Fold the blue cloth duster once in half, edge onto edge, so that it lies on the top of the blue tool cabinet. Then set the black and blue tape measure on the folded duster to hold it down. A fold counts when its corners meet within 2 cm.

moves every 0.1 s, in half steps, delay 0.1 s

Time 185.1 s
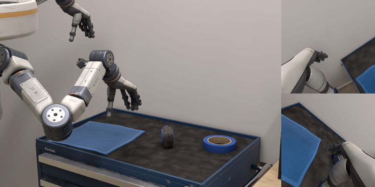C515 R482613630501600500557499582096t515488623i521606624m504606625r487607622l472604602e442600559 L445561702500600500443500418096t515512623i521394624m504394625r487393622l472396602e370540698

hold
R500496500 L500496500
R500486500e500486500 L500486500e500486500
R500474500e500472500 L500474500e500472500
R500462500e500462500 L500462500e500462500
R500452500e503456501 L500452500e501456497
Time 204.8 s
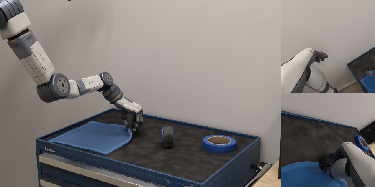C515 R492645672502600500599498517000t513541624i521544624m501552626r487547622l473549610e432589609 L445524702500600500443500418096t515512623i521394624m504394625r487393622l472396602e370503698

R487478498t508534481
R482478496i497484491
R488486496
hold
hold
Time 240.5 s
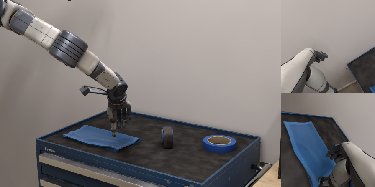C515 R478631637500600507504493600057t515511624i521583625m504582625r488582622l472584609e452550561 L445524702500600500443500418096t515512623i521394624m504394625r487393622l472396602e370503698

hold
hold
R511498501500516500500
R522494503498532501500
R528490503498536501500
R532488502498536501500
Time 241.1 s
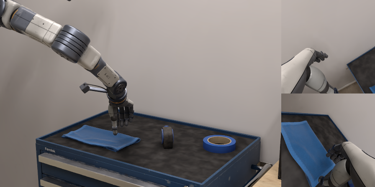C515 R480630638500600506516494598056t515511624i521582625m504583625r488583622l472585609e455545562 L445524702500600500443500418096t515512623i521394624m504394625r487393622l472396602e370503698

R537488503499536503500e501500502
R544486505501538502500e490522495
R547488501498538501500
R547486503498538501500
R550486505498540501500
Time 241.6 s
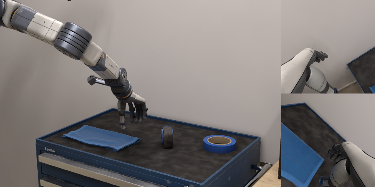C515 R491627638501600505548495587056t515511624i521582625m504583625r488583622l472585609e455546562 L445524702500600500443500418096t515512623i521394624m504394625r487393622l472396602e370503698

R550488505498540501500
R550490505498538501500
R547490503498538501500
R547492503498538501500
R550496505498538501500
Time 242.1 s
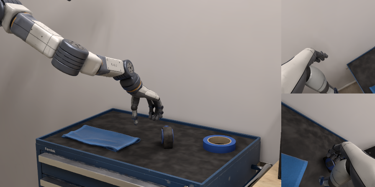C515 R505623639501600503577497564056t515511624i521582625m504583625r488583622l472585609e452557566 L445524702500600500443500418096t515512623i521394624m504394625r487393622l472396602e370503698

R546502506498536501500
R542506505498536501500
R537508503498538501500
R530506503497538499500
R524506503497538499500
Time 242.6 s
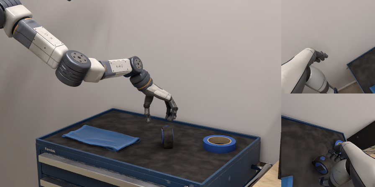C515 R517624640500600501595499532056t515511624i521582625m504583625r488583622l472585609e453567578 L445524702500600501443500418096t515512623i521394624m504394625r487393622l472396602e370503698

R520506502498536501500
R511502503500524500500
hold
hold
R500500500
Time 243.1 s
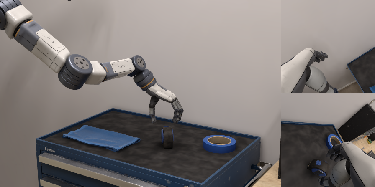C515 R521625641500600500600500507056t515511624i521582625m504583625r488583622l472585609e453571586 L445524702500600500443500418096t515512623i521394624m504394625r487393622l472396602e370503698

R502502499
R506516498
R511532494500502500500
R511544494
R508550497498502501500
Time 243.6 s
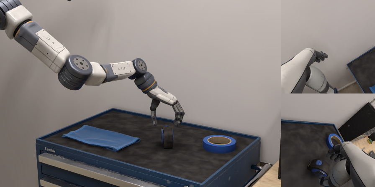C515 R523628640500600500600500507056t515511624i521582625m504583625r488583622l472585609e452572588 L445524702500600500443500418096t515512623i521394624m504394625r487393622l472396602e370503698

R504548499
R502540499
R500524500
hold
hold
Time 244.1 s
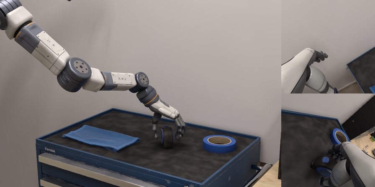C515 R524640640500600499600500506056t515511624i521582625m504583625r488583622l472585609e451575593 L445524702500600500443500418096t515512623i521394624m504394625r487393622l472396602e370503698

Rt500504500i500496500m500497500r500496500l500496500
Rt500505500i500495500m500495500r500495500l500495500
Rt500505500i500495500r500495500l500495500
Rt500505500i500495500m500495500r500495500l500495500
Rt500504500i500495500m500496500r500495500l500494500
Rt500504500i500495500m500496500r500495500l500495500
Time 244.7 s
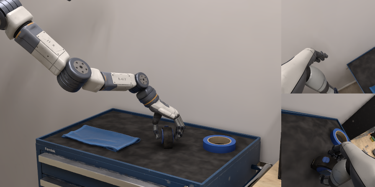C515 R524640640500600499600500506046t515516624i521577625m504577625r488577622l472579609e451575593 L445524702500600500443500418096t515512623i521394624m504394625r487393622l472396602e370503698

R500502500t500504500i500496500m500496500r500495500l500495500
Ri500496500m500496500r500495500l500495500
R500500500t500504500i500496500m500496500r500495500l500495500
Rt500504500i500496500m500496500r500495500l500495500
Rt500504500i500496500m500496500r500495500l500495500
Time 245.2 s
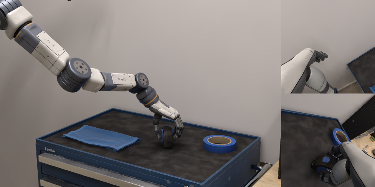C515 R524640640500600499600500506034t515522624i521570625m504571625r488569622l472570609e451575593 L445524702500600500443500418096t515512623i521394624m504394625r487393622l472396602e370503698

Rt500501500i500496500m500496500r500499500l500495500
Rt500499500i500501500m500496500l501495500
Rm500496500l501495500
Rt500513497i500494498m500499499r500498499l501500500
Rt502528492i500485496m500496498r500496499l500501500
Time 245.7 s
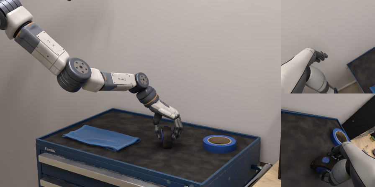C515 R524640640500600499600500506031t516522625i521568625m504566625r488567622l473563609e451575593 L445524702500600500443500418096t515512623i521394624m504394625r487393622l472396602e370503698

Rt504540484i499479493m500492496r500495498
R498482501500496500500m500490496
R494460502500490500500i499478492m501489496r501495499
R473448509502486499500m501489496
R444450516503486501500t502536485i500477492
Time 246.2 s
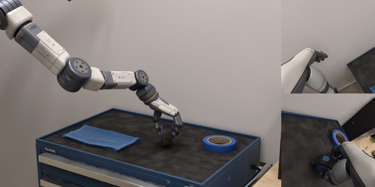C515 R523636640500600499600500509026t517527624i520568625m504567625r487566621l473564609e451574590 L445524702500600500443500418096t515512623i521394624m504394625r487393622l472396602e370503698

R422466524501486502500
R410486528500486500500e486500465
R404496529500486500500
R406498529500486500500
R406498529501486502500
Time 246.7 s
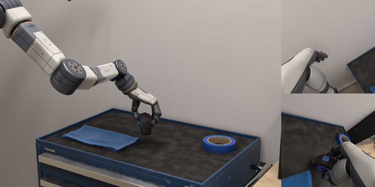C515 R502629646500600500597500523026t517526624i521567625m504567625r488566622l473564609e448573579 L445524702500600500443500418096t515512623i521394624m504394625r487393622l472396602e370503698

R404498529501486502500
R404498529500486500500
R406500529500486500500
R410508528501486502500
R420516524501486502500t501536485r500495498e480518504
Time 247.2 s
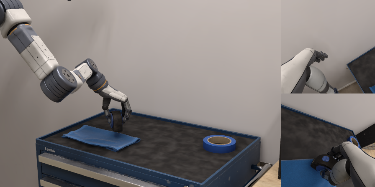C515 R476629654501600500594499535026t517526624i521567625m504567625r488566622l473564609e441578577 L445524702500600500443500418096t515512623i521394624m504394625r487393622l472396602e370503698

R444528516500490500500
R471536508
R487526504
R496508501501500502500
hold
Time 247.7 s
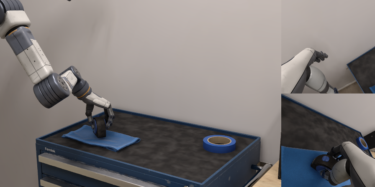C515 R463636657501600500591500542026t517526624i521567625m504566625r488565621l473564609e436583578 L445524702500600500443500418096t515512623i521394624m504394625r487393622l472396602e370503698

hold
hold
R500502500t500536485
R500506500
R500508500
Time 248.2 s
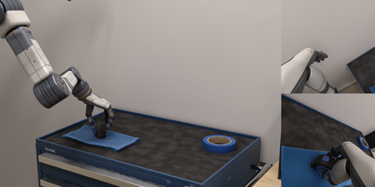C515 R463636657500600500591500542026t517526624i521567625m504567625r488565621l473564609e436583578 L445524702500600500443500418096t515512623i521394624m504394625r487393622l472396602e370503698

R500506500
R500506500
R500508500
R500498500
hold
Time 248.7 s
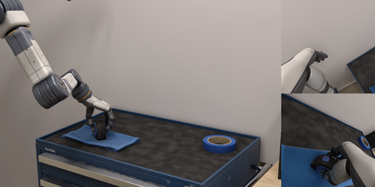C515 R463638658500600500591500542026t516526624i521567625m504567625r488566621l473564609e435583578 L444524702500600500443500418096t515512623i521394624m504394625r487393622l472396602e370503698

hold
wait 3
R500500500t500535486i499478492m500490496
R500502500t499517495i499489497m500495498r500498500
Rt500499500i500501500m500501500r500501500
Rt500498500i500502500m500502500r500502500l500503500
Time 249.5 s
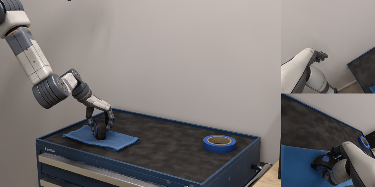C515 R463638658500600500591500542027t516525624i521567625m504567625r487566621l473564609e435583578 L445524702500600500443500418096t515512623i521394624m504394625r487393622l472396602e370503698

Rt500496500i501504500m500504500r500505500l500505500
Rt499489500i500511500m500512500r500511500l499516500
Rt499484500i500517500m500514501r500512500l499518500
Rt499489500i500511500m500511500r500512500l500514500
Rt500495500m500505500l501507500
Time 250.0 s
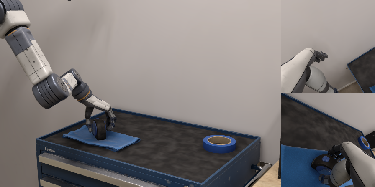C515 R463638658500600500591500542054t515512624i521582626m504580625r487578621l472581610e435583578 L445524702500600500443500418096t515512623i521394624m504394625r487393622l472396602e370503698

Ri500499500
Rt500501500
R500486500
R500466500
R501442497
